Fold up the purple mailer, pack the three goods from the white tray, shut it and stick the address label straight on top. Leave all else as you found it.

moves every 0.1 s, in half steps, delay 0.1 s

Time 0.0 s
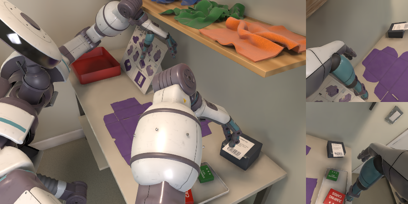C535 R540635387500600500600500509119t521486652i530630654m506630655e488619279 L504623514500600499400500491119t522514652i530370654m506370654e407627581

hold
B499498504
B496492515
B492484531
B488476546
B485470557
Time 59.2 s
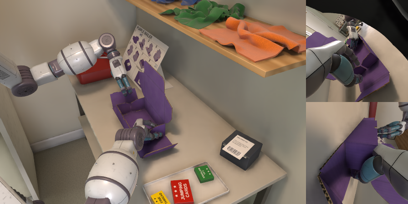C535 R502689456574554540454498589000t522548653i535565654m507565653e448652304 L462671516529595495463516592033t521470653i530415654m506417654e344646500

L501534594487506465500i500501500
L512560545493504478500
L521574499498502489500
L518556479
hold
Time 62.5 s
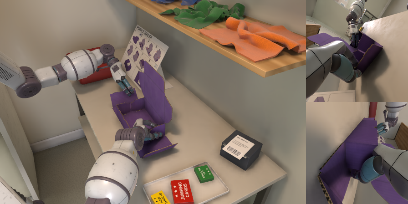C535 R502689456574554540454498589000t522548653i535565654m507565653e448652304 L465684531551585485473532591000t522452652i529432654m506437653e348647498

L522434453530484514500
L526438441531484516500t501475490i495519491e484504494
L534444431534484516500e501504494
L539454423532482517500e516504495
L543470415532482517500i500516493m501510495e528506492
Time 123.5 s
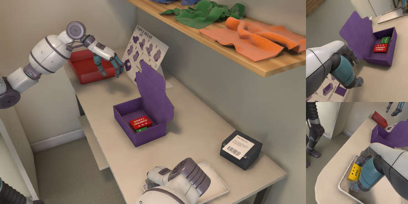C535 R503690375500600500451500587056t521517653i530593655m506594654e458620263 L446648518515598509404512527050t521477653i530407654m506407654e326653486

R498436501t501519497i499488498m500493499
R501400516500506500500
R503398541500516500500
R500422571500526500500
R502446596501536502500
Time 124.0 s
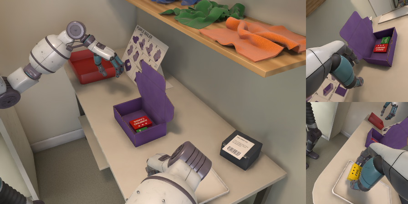C535 R503675378500600500455500589054t521519653i529593654m505593654e461616262 L446647518515598509404512527050t521477653i530407654m506407654e326653486

R503462609501540502500
R504470614500542500500
R501472613502542499500
R497470614502544499500
R489476614502544499500
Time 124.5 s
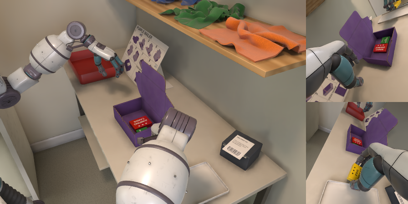C535 R504664405499600499487501599054t521519653i529593654m505593654e467624278 L446648518515598509404512527050t521477653i530407654m506407654e326653486

R478484614502544499500
R463494609501544497500
R449500606501544497500
R444502602501542497500
R444506598502540499500
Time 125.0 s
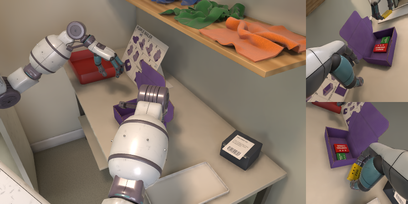C535 R498661432499600499525501597054t521519653i529593654m505593654e467637301 L446648518515598509404512527050t521477653i530407654m506407654e326653486

R444506595501538497500
R447508591499538498500
R447506591499538498500
R447506588499536498500
R447508591499536498500
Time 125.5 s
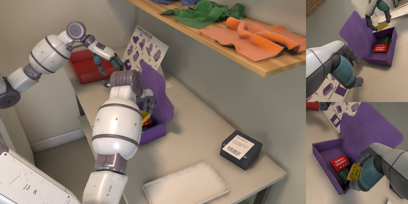C535 R485661456499600500556501583054t521519653i529593654m505593654e459649328 L446648518515598509404512527050t521477653i530407654m506407654e326653486

R446508594499538498500
R444508598499540498500
R442508599499542498500
R451510583499536498500
R471512554498522497500
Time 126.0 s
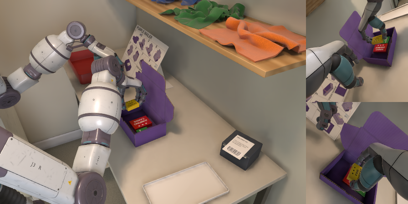C535 R471663480499600500581501559054t521519653i529593654m505593654e445654358 L446648518515598509404512527050t521477653i530407654m506407654e326653486

R492514524498510497500
R501512509
R504520507502500499500
R511532510
R513536509
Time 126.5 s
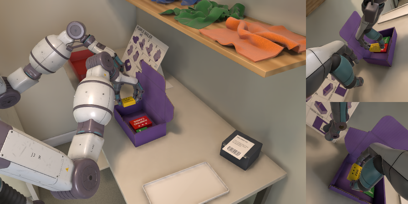C535 R468666488500600500586500550054t521519653i529593654m505593654e440654367 L446648518515598509404512527050t521477653i530407654m506407654e326653486

Rt500518497i500488498
R503506501
hold
R500500500
hold
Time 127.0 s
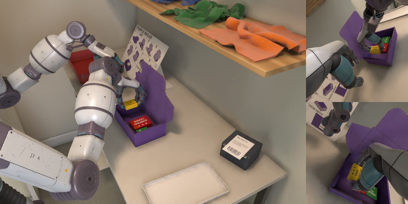C535 R470670489500600500586500550054t521519653i530593654m505593654e439654367 L446648518515598509404512527050t521477653i530407654m506407654e326653486

hold
R501498502
R499498503e508496502
hold
hold
hold
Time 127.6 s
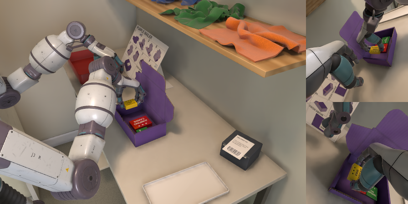C535 R470670489500600500586500550054t521519653i530593654m505593654e441654367 L446648518515598509404512527050t521477653i530407654m506407654e326653486

R500510500
R500520500
R500526500
R500524500
R502524499
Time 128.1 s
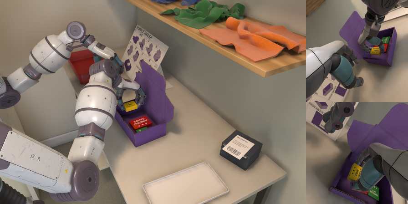C535 R470674489500600500586500550054t521519653i530593654m505593654e440654366 L446648518515598509404512527050t521477653i530407654m506407654e326653486

R500526500
R500538500
R500550500
R500542500
R500522500
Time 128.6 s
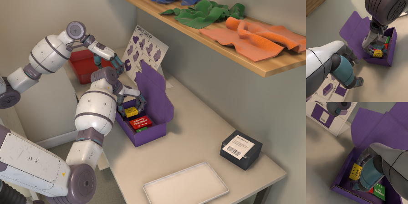C535 R470683489500600500586500550054t521519653i530593654m505593654e438656364 L446648518515598509404512527050t521477653i530407654m506407654e326653486

R500508500
R499510498
R500518500
R500526500e501502494
R502524499
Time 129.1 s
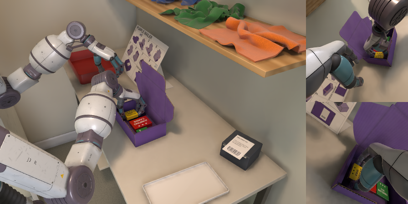C535 R470687489500600500586500550054t521519653i530593654m505593654e436657363 L446648518515598509404512527050t521477653i530407654m506407654e326653486

R503512498
R504508495
R504510491
hold
R502502496
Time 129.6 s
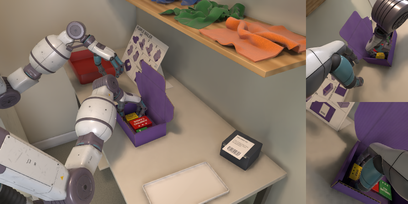C535 R471690488500600500586500550054t521519653i530593654m505593654e437657361 L446648518515598509404512527050t521477653i530407654m506407654e326654487

hold
R500502500
hold
Le510508489
Le529520472
Le546528457
Le553530452
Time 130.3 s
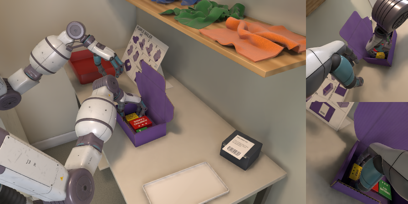C535 R471690488500600500586500550054t521519653i530593654m505593654e437657361 L446648518515598509404512527050t521477653i530407654m506407654e328655484

Le554526451
Le557524452
Le551518458
hold
L500500500
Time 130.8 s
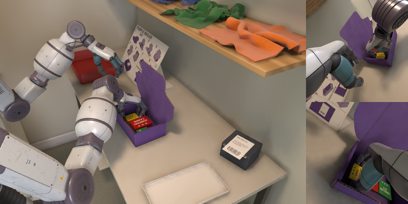C535 R471690488500600500586500550054t521518653i530593654m505593654e437657361 L446648518516598509404513527050t521477653i530407654m506407654e341662472

hold
hold
hold
Rt501517498
Rt501508499i500495499m500497499 Lt500497500i500504500m500503500
Rt499500500i500501500m500500501 Lt500496500i500505500m500505500
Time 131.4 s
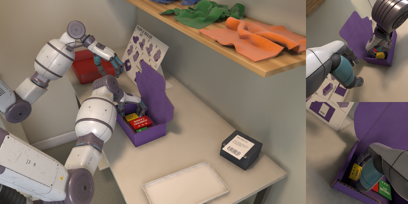C535 R471690488500600500586500550054t521518653i530593654m505593654e437657361 L446648518515598509404512527050t521477653i530407654m506407654e342662471

Rt500499500m500501500 Lt500496500
Ri500501500m500501500 Lt501497500m500501500
Rt500501500i500501500m500502500 Lt501489499i500506499m500503500
Rt500499500i500502500m500502500 Lt500499500i500501500m500501500
Rt500497500i500505500m500505500 Lt500496500i500503500m500502500
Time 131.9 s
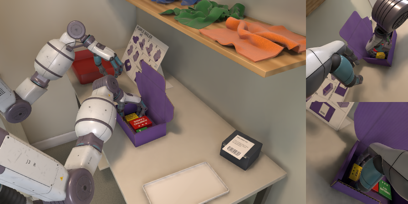C535 R471690488500600500586500550058t521516653i530594654m505595654e437657361 L446648518515598509404512527034t522468653i530415654m506412654e342662471

Rt500496500i500505500m500505500 Lt500504501i500497501m500499501
Ri500505500m500505500 Lm500499500
Rt500497500 Lt500503500
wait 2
Rt501503500m501501500
Rt501505500i500498500m501499500
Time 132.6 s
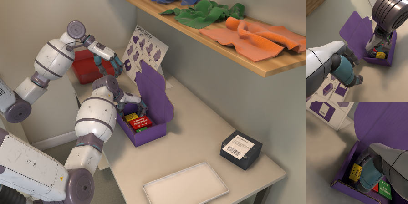C535 R471690488500600500586500550068t520512653i530600654m505600654e437657361 L446648518515598509404512527039t522472653i530412655m506412654e342662471

R500500500t501509500i500496500m500498500
Rt501511500i500493500m500496500
R500492500i500496500m500498500
R500480500t500505500i500496500m500497500
R500470500t500499500i500499500m500499500
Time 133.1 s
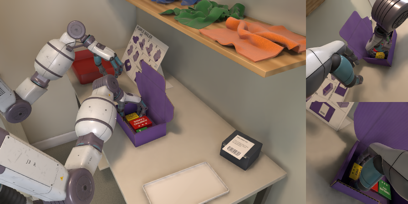C535 R471690488500600500586500550057t522520653i530597655m506598654e437657361 L446648518515598509404512527039t522472653i530412655m506412654e342662471

R498468501t500498500
R498468501 L512512485513514494500
R500466500 L530532462533536481500e466512469
R498452497 L544548443549552473500e449516457
R497430492 L548552441554556470500e441512459
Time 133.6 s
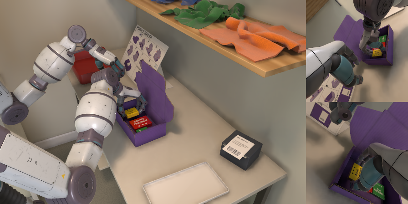C535 R471681488500600500586500550059t521517653i530596655m506597654e438656362 L450652514525595520411514543040t522472653i530412655m506412654e340663469

R494414480 L545548445553554471500e441504471
R494418464 L543550449550552470500e444500479
R497420454503500493500e522496479 L541552457547548473500e450498485
R509408461510500482500e530494473 L541554467544542472500e456498490
R519396471515500471500e536488475 L543560482539530468500e464500478
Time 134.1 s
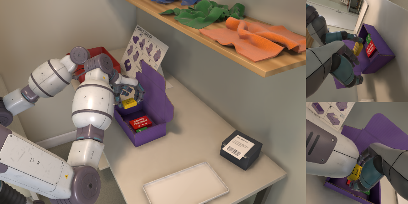C535 R470661481504600502586496550059t521517653i530596655m506597654e441655361 L463663502559571539441505581040t522472653i530412655m506412654e326664462

R526396481517500468500e536486479 L547576499533516462500e472508456
R529396486519500467500t500499500i500503500m500503500e538484481 L544584510524506463500e485510450
R530396491521500465500m500502500e539482482 L533590515517500470500e493508459
R535398495519500467500i500504500m500503500e539478487 L519574511510500482500e497506476
R543404501518500469500t500499500i500502500m500501500e541476493 L508548505
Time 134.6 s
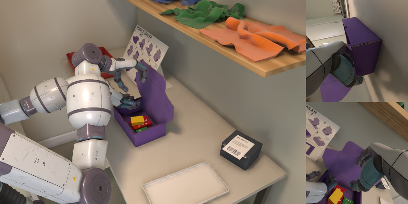C535 R477634477531593519580464547061t521517653i530599655m506599654e450651356 L474681503578543545450500587040t522472653i530412655m506412654e321665454

R560420516514500477500e543470508 L501526502
R578442536e542464525 L500522500
R576490541e528474522 L500524500502500499500
R558544534e506496498
R532564520e494512483
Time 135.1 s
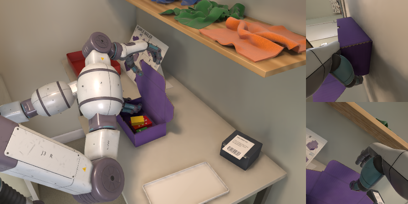C535 R493621483543587525575451544063t521516653i530600655m506600654e460644358 L474685503578544545450500587040t522472653i530412655m506412654e322666453

R513536509
hold
R501500502
hold
hold
R502500503
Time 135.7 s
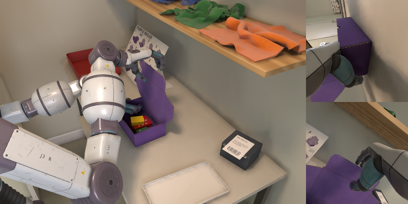C535 R496627485543587525575450544063t521516653i530600655m506600654e459645356 L474686503577546545450500586040t522472653i530412655m506412654e322666454

hold
R503500505
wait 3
Rt500503500i500498500m500498500 Lt500498500i500503499m500502500
Rt500506500i500495500m500495500 Lt500495500i500506499m500505500
Li500505500
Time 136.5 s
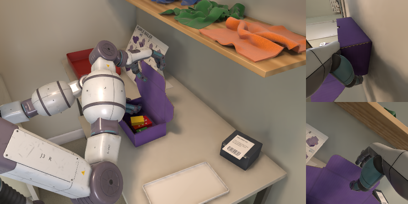C535 R496627485543587525575450544061t521517653i530599655m506599654e459645356 L474685503577546545450500586037t522471653i530414654m506413654e322666454

Rt500504500i500495500m500495500 Lt500496500i500504500m500505500
Rt500504500i500495500m500495500 Lt500497500i500504500m500505500
Ri500495500m500495500 Lt500497500i500505500m500505500
Rt500504500i500495500m500495500 Lt500497500m500505500
Rt500504500i500495500m500495500 Lt499496500i500504500m500505500
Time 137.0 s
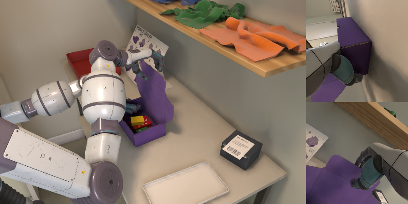C535 R496627485543587525575450544046t522524653i530591655m506590654e459645356 L474685503577546545450500586023t522465653i530421654m506421654e322666454

Rt500504500i500495500m500495500 Lt499496500i500505500m500505500
Rt500504500i500495500m500495500 Lt500496500m500505500
Rt500504500i500495500m500495500 Lt500496500i500505500m500505500
Rt500505500i500495500m500495500 Lt500496500i500505500m500505500
Rt500505500i500495500m500495500 Lt500499500i500505500m500505500
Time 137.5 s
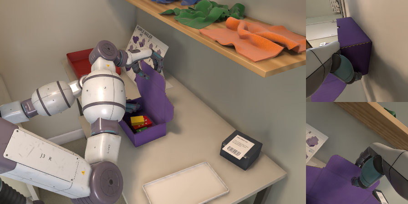C535 R496627485543587525575450544032t522530653i530583655m506582654e459645356 L474685503577546545450500586011t521460653i530428655m506429654e322666454

Rt500505500i500495500m500495500 Lt500501500i500505500m500505500
Rt500505500i500495500m500495500 Li500505500m500501500
Rt500505500i500495500m500495500 Lt501487497i500507497m500503498
Rt499505500i500495500m500495500 Lt502476492i499513494m500506496
Rt499505500i500495500m500495500 Lt503469488i499518491m501509495
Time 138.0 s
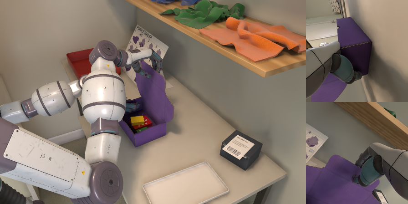C535 R496627485543587525575450544016t522538653i530575655m506574654e459645356 L474685503577546545450500587005t521458653i530433655m506432654e322666454

Rt500505500i500495500m500495500
Rt500505500i500494500m500495500 Lt503470489m501510496
Rt500505500i500494500m500495500
Rt500505500i500497500m500495500 Lt503470488
Rt501508498i500495498m500499499
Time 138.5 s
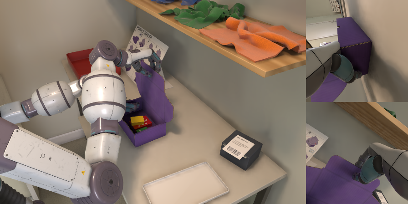C535 R496627485543587525575450544003t521543654i530568655m506567655e459645356 L474685503577545545449500586003t522457653i531433654m507433655e322666454

Rt502519493i500488495m500496497
Rt503529487i499482491m501493495
Rt503529487i499482491m501492495
Rt503529488i499482492m501490496
hold
R500500500502500496500
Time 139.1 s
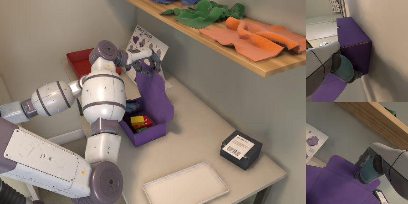C535 R496628485543587525575451544000t521547653i528565654m507566654e459645356 L474685503577545545449500586003t522457653i531433654m507433655e322666454

R495502496507500488500t504529488
R487504491512500478500 L503516501
R482508487517500470500
R480512487521500465500e479524445
R480514487523500462500e480522442
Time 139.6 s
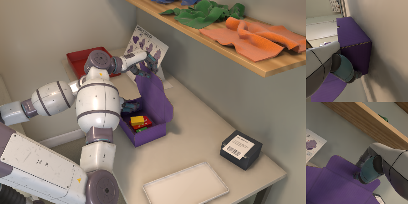C535 R494628484555577532567436539000t521546653i528565654m507565654e457648351 L474685503577545545450500586003t522457653i531433654m507433655e322666454

R479518485523500462500e478522443
R480522487518500469500e478520455 L500516500
R481526489514500477500
R485530491510500482500
R487536491508500483500
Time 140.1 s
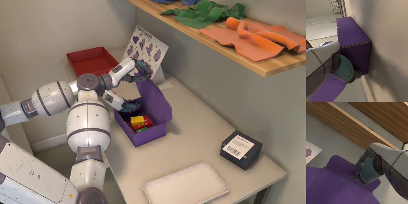C535 R488630481572555542548417528000t521547652i528566654m507566654e451653340 L474685503577545545450500586003t522457653i531433654m507432655e322666454

R491540494509500485500
R494542494507500486500
R498542497507500488500t504526489i501480491m500489494
R502538499505500490500
R503528501
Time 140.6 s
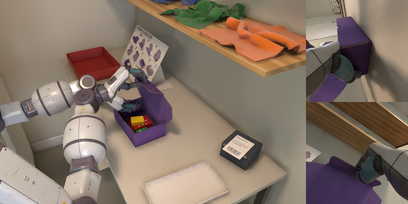C535 R485635479578542546536409521000t521549652i525566654m506566654e448656334 L474685503577545545450500586003t522456653i531433654m507432655e322666454

R506518501
hold
hold
R502514499t503519493i503485494m500493497
R497516495t501506498i501496499m500498499
R494524494t500499500i499500500m500501500
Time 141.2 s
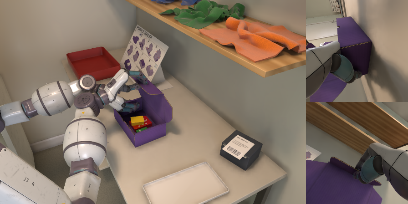C535 R485637479579540547534408520000t521548653i526565654m506566654e447656333 L474685503577545545450500586003t522456653i531433654m507432655e322666454

R498530497i499501500e496502493
R502538499e497502495
R504544500t500500499i500500499m500500499e495502496
R507550500t500498500i500501499m500500499e492504495
R511552502t500495499i501505499m500503498e493502497
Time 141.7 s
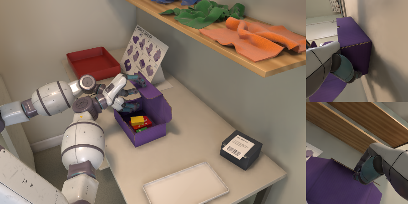C535 R483642477579539547534408520008t520543653i524571655m506573655e446657332 L474685503577545545450500586003t522456653i531433654m507432655e322666454

R516552506t501493499i502508498m500504497e496502500
R519550507t501489499i505512499m500505497e498502504
R518544510t501488500i505514500m501507498e500502507
R516536511t500494500i503508501m501506498
R514528510i501502501
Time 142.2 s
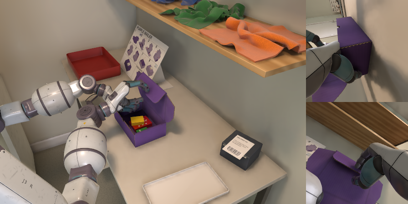C535 R485652478579540547534408520036t521530653i529586653m506588654e445657332 L474685503577545545450500586003t522457653i531433654m507432655e322666454

R509520506t500501501
Ri500496500m500499500
Rm499498502
Ri500494500m499497502
hold
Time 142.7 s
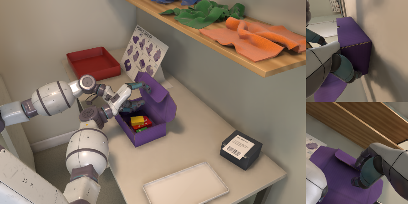C535 R486655479579540547534408520041t521529654i530590655m506590653e445657333 L474685503577545545450500586003t522457653i531433654m507432655e322666454

Ri501497500m500496501
Rm500496500
Ri500500499
Ri500502500
R491502496t500498499i500504500m500498499 Lt501485495i499509496m500505497
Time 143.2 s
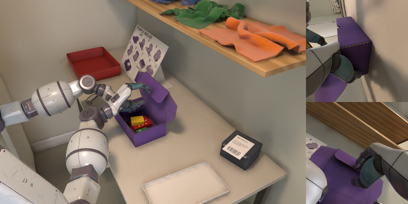C535 R486655479579540547534408520037t521529654i530585655m506589655e445657333 L474685503577545545450500586003t522457653i531433654m507432655e322666454

R465490487t500494499i500507500m500503499 L500514500t501500500i500501500m500501500
R446484475t500491500i500509500m500508499 Lt500501500i500499500m500499500
R437482469t500490500i500510500m500512499e477510475 L501512502
R442488461m501510499e480508468 L501510502t500500499i500499500m500499500
R447500453m500505500e479506459 L501504502m500499500
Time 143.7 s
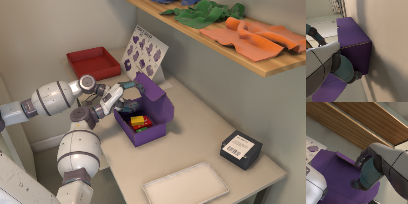C535 R477651475579541547535409521055t521520653i530596655m506597654e441659329 L474685503577545545450500586007t522459653i531431655m506431655e322666454

R465510449491496496500m500500501e497496443 L500500500t500504500i500495500m500495500
R490512447474488488500m500498501e529476427 L500496500t500508500i500488499m500489499
R511512446458480482500e557456411 L495486496501500494500t500510500i499487499m500487499
R518512443452476481500e568444406 L483466492498500501500t500510500i499488500m500488500
R520512442452476481500m500499500e572434409 L473450487497500507500t500510500i499490500m499490500
